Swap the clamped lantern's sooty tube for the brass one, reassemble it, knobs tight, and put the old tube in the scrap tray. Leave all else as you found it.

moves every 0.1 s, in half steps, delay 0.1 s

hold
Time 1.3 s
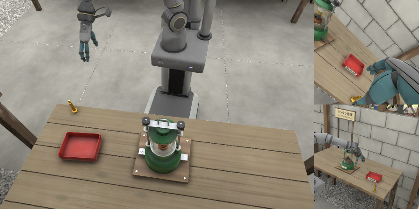C553 R429640418500600500475500403081t513490603i518589604m503590605e502581478

Rt500499500i500502500
Rt500493497i500508496m500505498
Rt500486492i500515491m500512493
Rt499483489i500519487m500517489
Rt500485488i500516487m500516487
Ri500509491m500511491
hold
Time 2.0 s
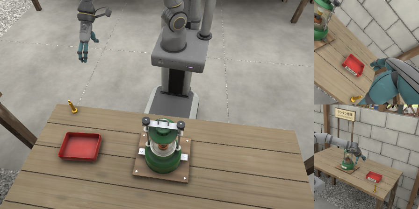C553 R429640418500600500475500403081t512471592i518607592m503607593e502581478

hold
hold
B505501503
B517504509
B533508516
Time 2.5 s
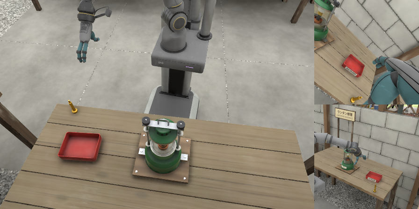C553 R430639415500600500476500403081t513469589i518610590m503611591e502581475

R500502490 B545511522
B550512525
B546512524
B537509519
B522505511
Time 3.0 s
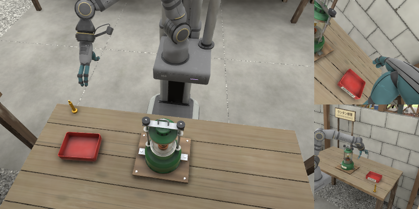C553 R438640382500600500484500401081t513469589i518610590m503611591e505581449

hold
hold
hold
hold
hold
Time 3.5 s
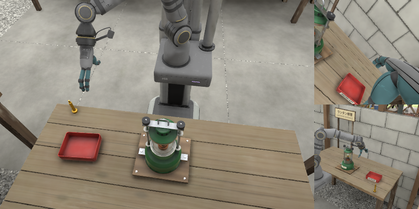C553 R438640380500600500485500401081t513469589i518610590m503611591e505581447

hold
R500500500
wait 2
R501504498
R501516498e500516500
R501534498e500534500
R498548499e500550500
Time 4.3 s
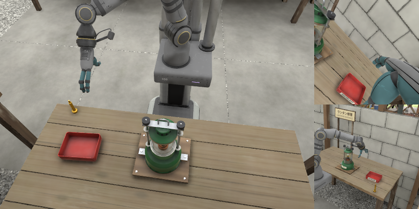C553 R438642380500600500485500401081t513469589i518610590m503611591e505583447

R498554499e500554500
R498548499e500552500
R501534498e500538500
hold
hold
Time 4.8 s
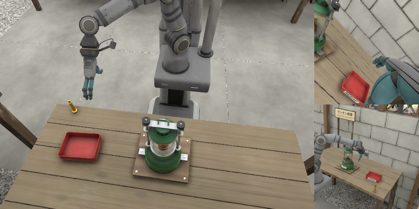C553 R438651380500600500485500401081t513469589i518610590m503611591e505592447

hold
hold
E492504
E469514
E439527
E418537
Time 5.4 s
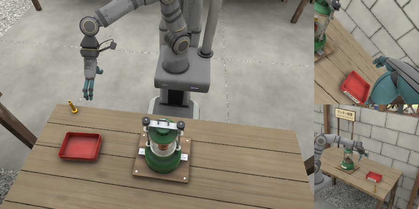C553 R438651380500600500485500401081t513469589i518610590m503611591e505592447

E417538
E438528
hold
hold
hold
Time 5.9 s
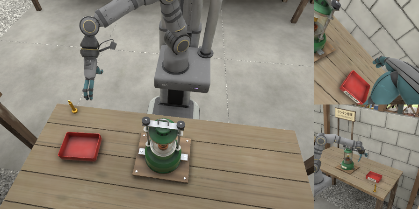C553 R438651380500600500485500401081t513469589i518610590m503611591e505592447

hold
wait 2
R511484490500502500500t500501501i500499501m500499501
R525466476500504500500t500506506i500494506m500493506
R550450456500506500500t500511509i500488509m500488509
R571444438500508500500t500511508i500487509m500488509
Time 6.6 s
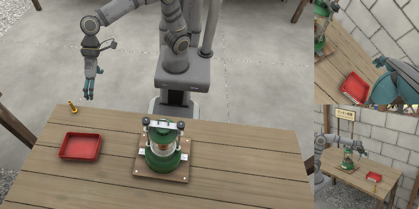C553 R441648378500600500483500401081t513472592i518607593m503607594e507592447

R592442427500512500500t500508505i500486509m500488508
R603446423500512500500t500505503i500488507m500488507
R610450426500514500500t500503502i500487506m500488505
R614454429500514500500t500504502i500486503m500488502
R621456436500514500500t500506503i500488501m500488500
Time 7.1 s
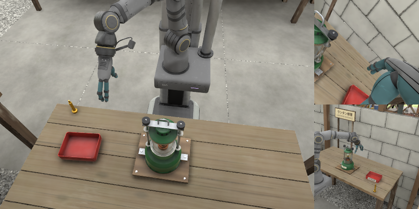C553 R461637363500600500475500403081t513483600i518587605m503588605e515590449

R624460442500514500500t500508504i500490500m500488500
R628462449500514500500t500510503i500490499m500488500
R629468455500514498500t500512502i500489500m500488500
R628476463498514498500t500512501i500489500m500488500
R621484471498512500500t500511500i500495500m500495500
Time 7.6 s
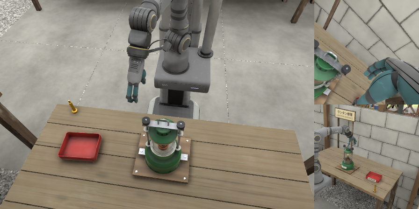C553 R488629352500600501465500406061t512496605i518569605m503570605e520590451

R594498481500510500500t500509499i500496500m500495500
R565508488t500511500m500498500
R534512495500504498500t500508500i500499500m500499500
Rt501514499i500490498m500494499
Rt500501500i501500500m500499500
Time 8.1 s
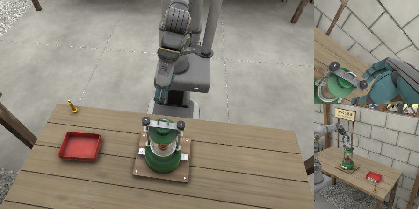C553 R504629348500600500460500408040t513511605i518564605m503564605e522590451

Rt500502500i501500500
R498500498i500505501
Rt500501500m500502500
R496498499500502500500m500501500
R495492497500508500500
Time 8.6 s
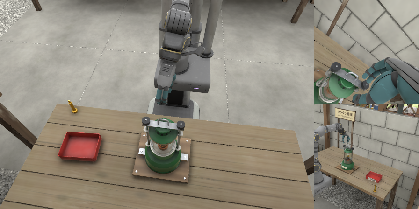C553 R504629348500600500460500409037t513514604i518563605m503564605e522590451

R491490493500518500500
R488492490500528500500
R484498488500536500500
R482502487500542500500
R481504485500546500500
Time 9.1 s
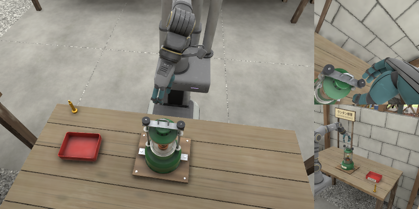C553 R502628347500600500442500418036t513515604i518563606m503564605e520590447

R479506485500546500500
R479508485500546502500
R480510487500546502500
R480510487500546500500
R478510487500546500500
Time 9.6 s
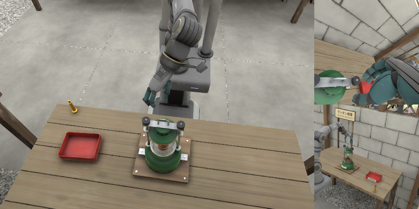C553 R498630344500600500418500443036t513515604i518563606m503564605e517592439

R478512487500546500500
R480514487500546500500
R480514487500546500500
R480514487500546502500
R478516487500546502500e485530444
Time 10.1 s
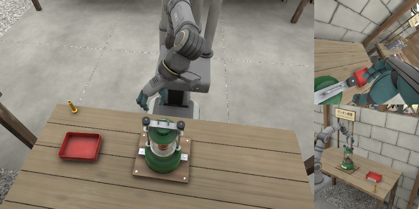C553 R494632341500600500404500473036t513515604i518563606m503564605e514596428

R478518487500546500500
R478518487500546500500
R478520487500546500500
R480522489500542500500
R482522491500536500500
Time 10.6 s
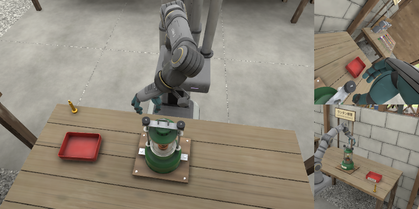C553 R489636338500600500400500507036t513515604i518563606m503564605e512604416

R487524494500528500500
R491526497500518500500
R496524499
hold
R498506500
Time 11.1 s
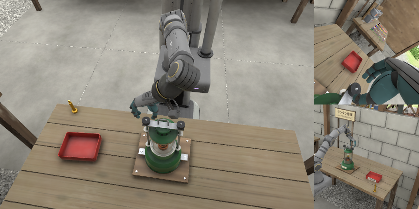C553 R488641338500600500402500520036t513515604i518563606m503564605e512607412

hold
hold
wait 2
R498502500500506500500
R498506500500514500500
R500512500500520500500
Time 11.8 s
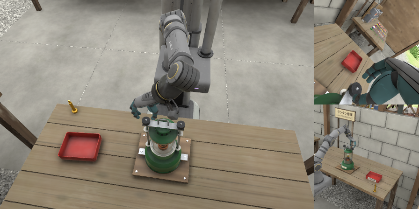C553 R487642338500600500402500522036t513515604i518563606m503564605e512608412

R500514500500524500500
R498514500500526502500
R498514500500528502500
R498512500500526500500
R500512500500522500500
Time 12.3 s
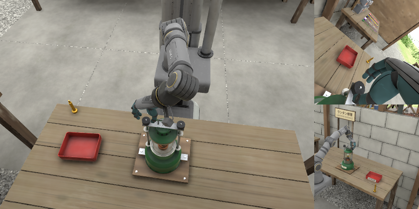C553 R487645338500600500409499541036t513515604i518563606m503564605e513614406

R498516500500514500500
R498518500
R498514500
hold
hold
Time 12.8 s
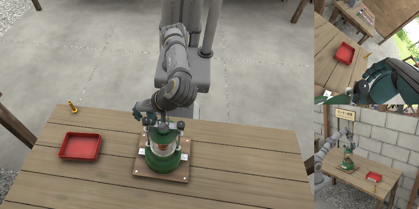C553 R487648338499600500411499546036t513515604i518563606m503564605e513615405

Rt500503500i500497500m500497500
Rt500509500i500491500m500492500
Rt500503500i500497500m500499500
Rt501512498i500492498m500497499
Rt500502500i500496500m500496500
Rt500501500i500497500m500496500
